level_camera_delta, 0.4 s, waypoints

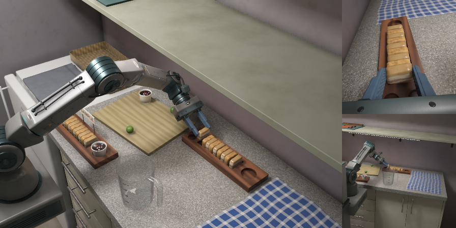R 114 911 1127, 54 50 -68, -81 7 -59, 45. Base. Camera 979, 0 60 80, 100 0 0

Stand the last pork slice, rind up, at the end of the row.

R503505497494494505499
